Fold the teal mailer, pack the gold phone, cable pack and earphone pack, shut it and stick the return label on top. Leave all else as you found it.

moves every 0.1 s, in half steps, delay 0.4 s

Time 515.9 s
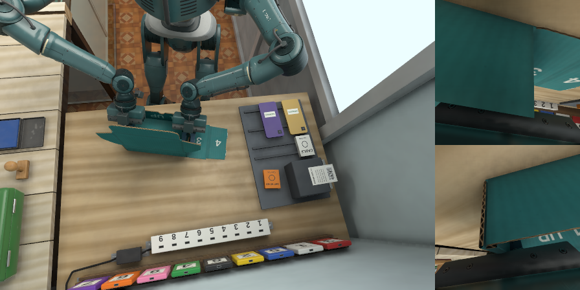C571 R441707324495581442600500491009e383619372 L493706315494574433600500491019e557622355

L504468520528500495500
L504474518534502495500
L502474516536502496500
L506476516536500496481
L521480510536500496500
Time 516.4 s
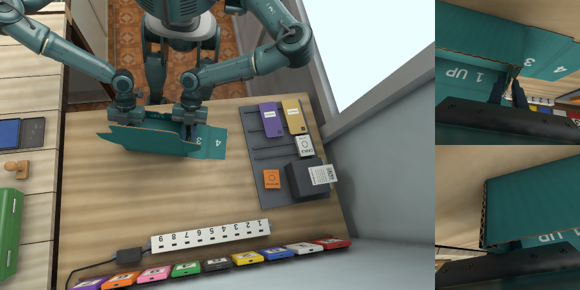C571 R441707324495581442600499491009e383619372 L493697320494578437600500491019e560615357

L543488504536500496500e530492517
L568500493534500497500
L589514485530500497500
L599528484526500495500
L597538486520500494500
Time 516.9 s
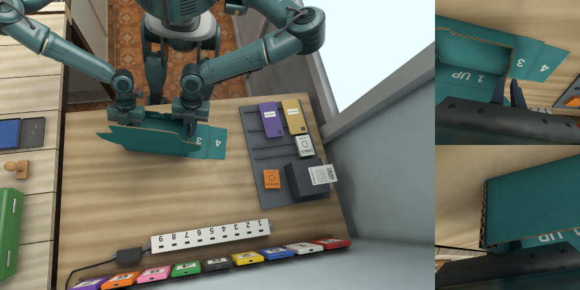C571 R441707324495581442600499491009e383619372 L496690325497594466600499490009e564607360

L595544487518500494500e536524517
L589548489516500494500e531534513
L560556492510500495500e520546504
L526564495
L506552497502500498500
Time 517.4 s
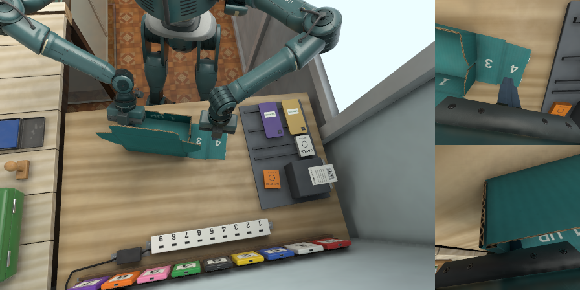C571 R441707324495581442600500491009e383619372 L519694322500600491600499490000e577613366

L498534498
L498518498
hold
hold
L490508501
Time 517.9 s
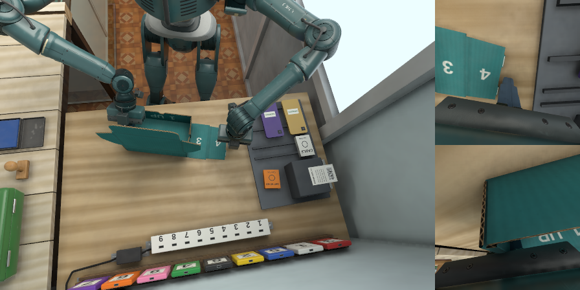C571 R441707324495581442600500491009e383619372 L533708321503600500599497490000e581622367

L484506502
L476504502
L474504503
L482504502
hold
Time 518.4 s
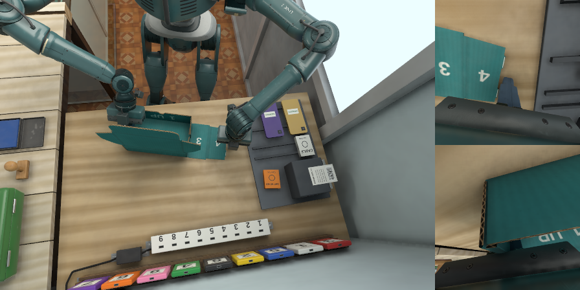C571 R441707324495581442600500491009e383619372 L533709321504600500599496490000e580623366

hold
L486502501501502506500
L484490500502502516500
L482478500503500528500
L478468502503500534500
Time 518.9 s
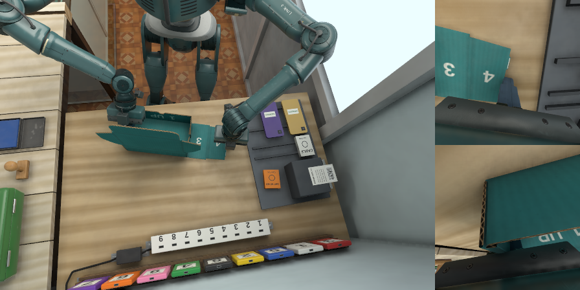C571 R441707324495581442600500491009e383619372 L530709321505600500599495490000e579622365

L476466502504500538500
L472466503504502540500
L470468503504502542500
L468470503504502540500
L468472503504500540500
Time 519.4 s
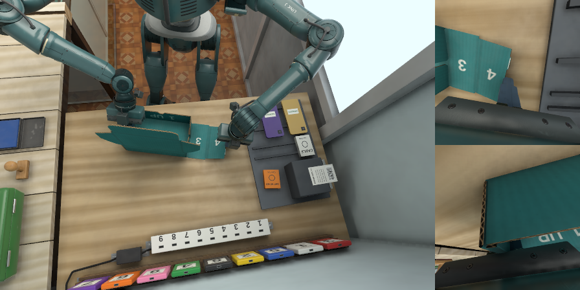C571 R440707324494581442600500491009e383619372 L529704321486599502599514490000e584624369

L470472501504500540500e516514517
L470474501504500540500
L466472501504500538500
L466472501504500536500
L478480500502500522500
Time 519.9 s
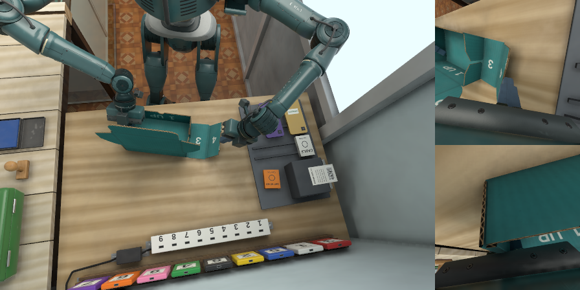C571 R440707324495581442600500491009e383619372 L522696322452588505587548491000e592628376

L492494499
hold
hold
L496514500492498499540
L490522501486494499540
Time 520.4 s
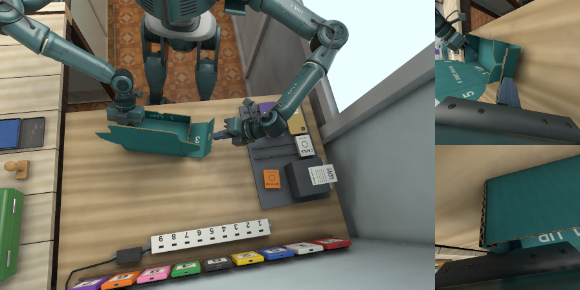C571 R440707324495581442600500491009e383619372 L515689322430571507571570493000e594633379

L472518505490494499540
L452508507496498498540
L442504506498500500533
L444502504500500500523
L446500503e477490472
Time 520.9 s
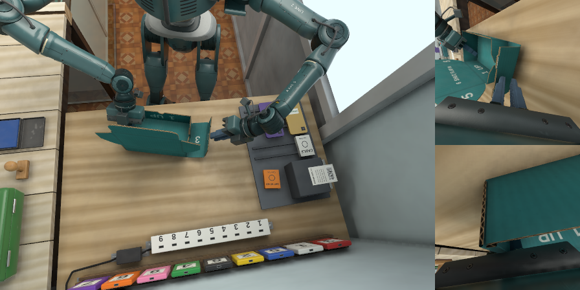C571 R440707324495582442600500491009e383619372 L514692323430571500571570490016e595633380

L446496503500498498500e473482473
L450496501498494496500
L456496498495490494500
L467500495493488489500
L479506494488488481497
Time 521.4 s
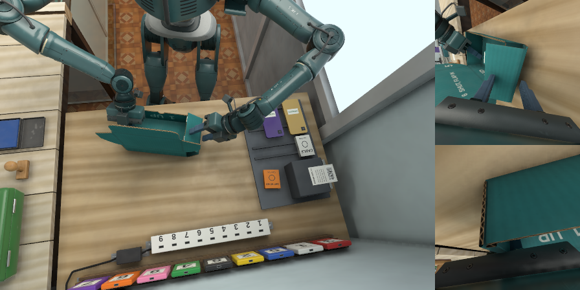C571 R441707324495582442600500492009e383619372 L499692324430572499571569490053e591633375

L489510491482488478500
L495512490480488476500
L499514490481488474500e462454482
L499514490481490472493e466476481
L499514490479492472500
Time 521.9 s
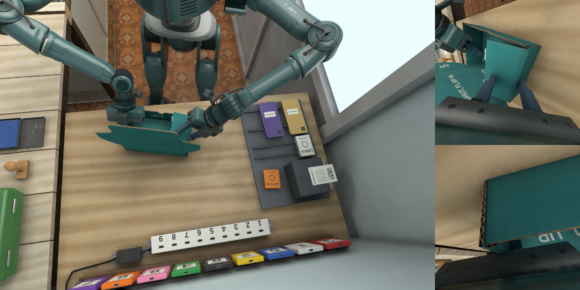C571 R440707324495582442600500491009e383619372 L490692324439578486580560492050e584625369

L499514488477492472500
L501514488477492472500
L501514488477494474495
L501516488477494474500
L501518490479496472496
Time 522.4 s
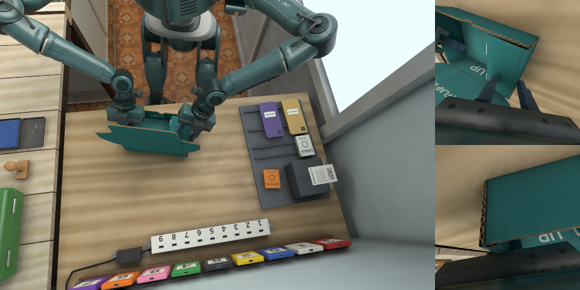C571 R440707324495582442600500491009e383619372 L490694322462586465592537489044e575615364

L499522492479496472500
L499528492482498476500
L501536494490500485500
L504540496
L504528498
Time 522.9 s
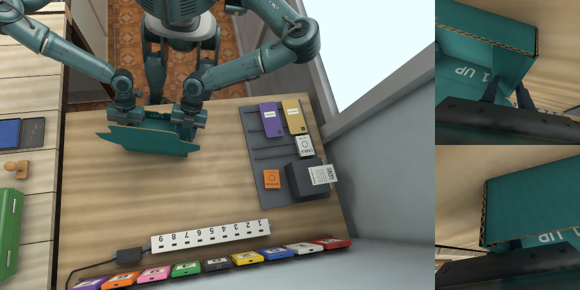C571 R440707324495582443600500491009e383619372 L490697319486583445599510489035e562613358

hold
hold
hold
L506502497500500500465
L512502497
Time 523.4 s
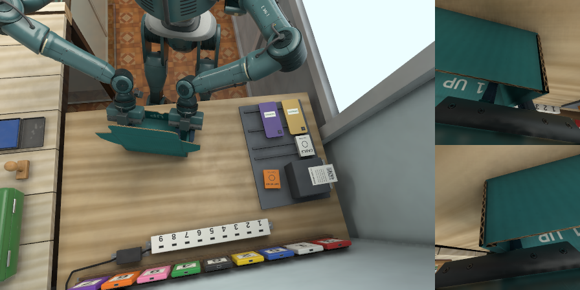C571 R440707324495582442600500491009e383619372 L490704318494580440599500490035e555618354

L514500497
L514498497
L510500497e514510503
Le512516501
Re511508493
hold
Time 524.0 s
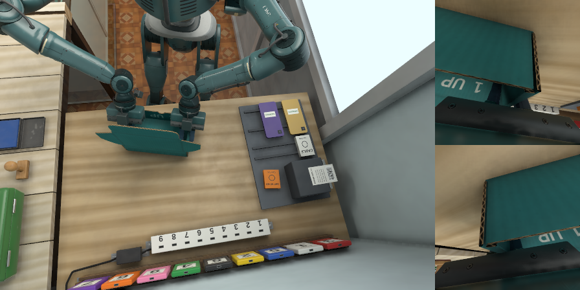C571 R441707324495582442600500491009e383619372 L492704318493580440599501490018e557618355

hold
hold
L498510500500502502507
L498518500
L498528500
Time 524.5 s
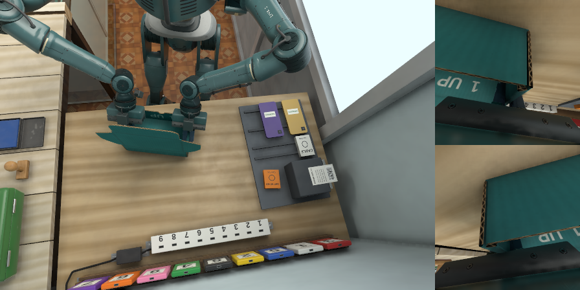C571 R441707324495582442600500491009e384618371 L493704318495580440600499490009e559619355

L498536500502502500507
L498536500
L498538500
L498538498
L498536498
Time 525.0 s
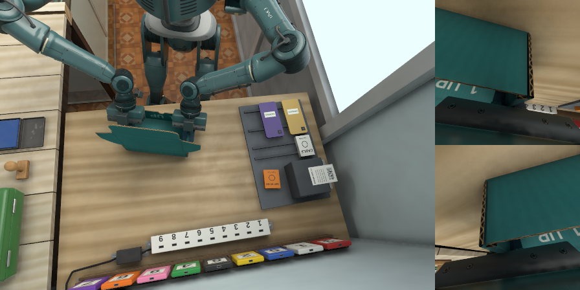C571 R441707324495582442600500491009e384618371 L493705318494579439600500491010e558621355

hold
hold
R500510498496500500500e494516501 L498522496498502500490
R502504498500500500500e488518503 L500508496500500500500
R510494497500498500500e494516501 L510496495
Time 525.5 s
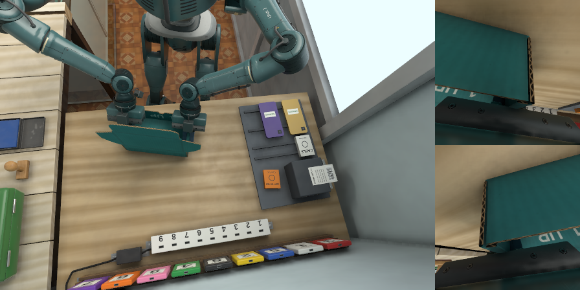C571 R441707324495582442600500491009e384618371 L493706318495581441600499491010e558621355

R521486494500496500500e508506495 L521486494496498500500
R535486492 L534486497496494500500
R540492494502494500500 L538492500498494500500
R543498492502494500500 L542498500500494500500
R545502491500494500500 L544500500498494500500e538510516
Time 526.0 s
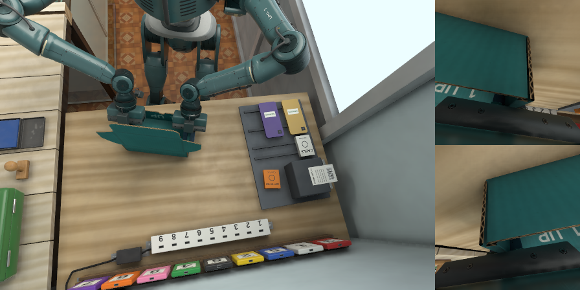C571 R442707323495581442600500491009e382621372 L494706318495581442600499491010e559621355

R549502491500494500500 L548502501498494500500e548522521
R547500491500494498500 L546502499500494500500e544518522
R530500495502496498500 L528500499500496500500
hold
R500500500500498500500
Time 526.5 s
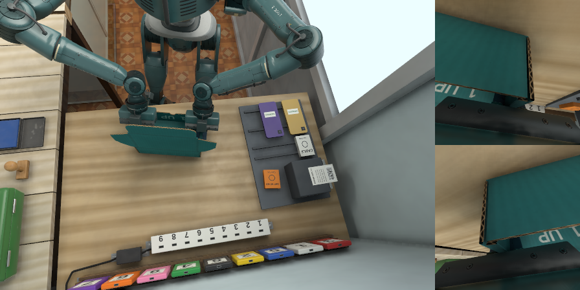C571 R453705321498581442600500496009e390621368 L506704318498581441600500496009e568620359

hold
B500500499
B501501491
B504501476
B507501459
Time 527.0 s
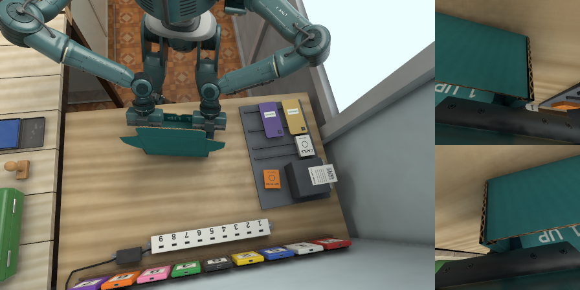C571 R458705320499581442600500498009e395621366 L511704318499581441600500498009e575622362

B509501446
B510502437
B510502435
B509502438
B508502446
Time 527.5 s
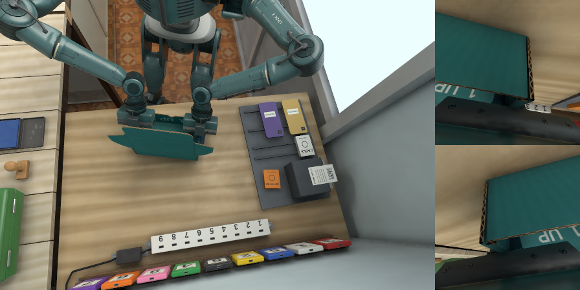C571 R447705320494581442599500489009e390621370 L499704314494581442599500489009e569622355

R502500502 B507501458
B504501475
B501500491
hold
hold
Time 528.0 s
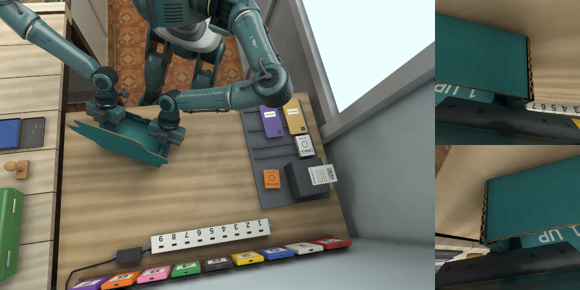C571 R420705325481581445594500467009e375621388 L469704307481581444594499467009e546622331

hold
hold
L500500500
hold
hold
R500508500500500500500 L500508500
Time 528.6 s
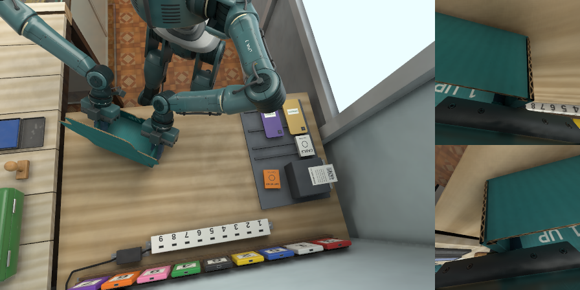C571 R417705327480581446594500465009e373621391 L465704307479581445593500464009e540622327

R500516500 L500516500
R500512500 L500514500
R500504500500500500519 L500506500500500500519
L500504500
hold
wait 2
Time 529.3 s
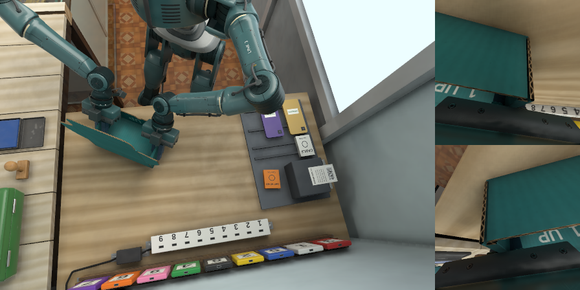C571 R417707327480582446593500464009e373623391 L465706307479581445593500464011e540623327

hold
R498498502500500500500 L502500502
R501472506508500497500 L505472506508500495500
R503442510516502494500 L507442509515500492500
R503424512518502494500 L505424512520500494500
R503426514519502492532 L511428513520498494540
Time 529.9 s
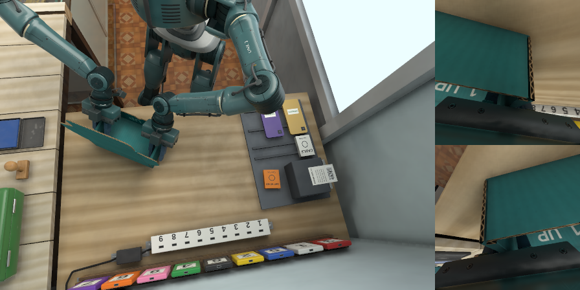C571 R417707327480582446594500465028e373623391 L465706307479581445593500464028e540623327

R500440516519508486500 L530436515518494494540
R496454520516514480500 L554448519514488497540
R494472525512520479500 L581464522508482501540e580486536
R491486527510524477500 L599480522504478504535
R490494525508526475500 L605490524504480502500e603536550
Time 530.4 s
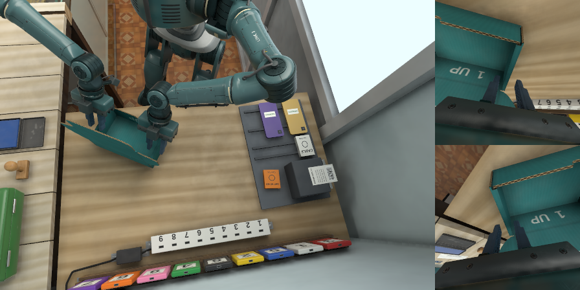C571 R417691329485590459593499463032e371613395 L468690310484589458594500465038e545613330

R490496525508526475500 L605496524506482499500e606554558
R492498523510526477500 L605502522510486499500
R492498521510528477500 L604504520512488499500
R492498517508528479500 L606506518512488497500
R491500513508528479500 L604506518512488497500
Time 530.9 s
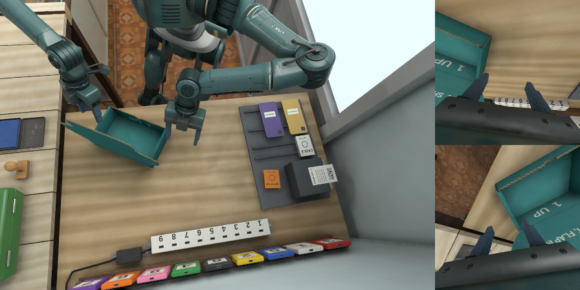C571 R415685336498595470581484444060e364612402 L492683316489592462598504481083e567613340

R493500511510528479500 L586506516510492497500
R493500511510530481500e489504515 L568504513508494497500
R493502509510530481500 L559504510506494497500
R493502507510530481500 L558502512506494497500
R495502507510530483500 L556504519506494497500
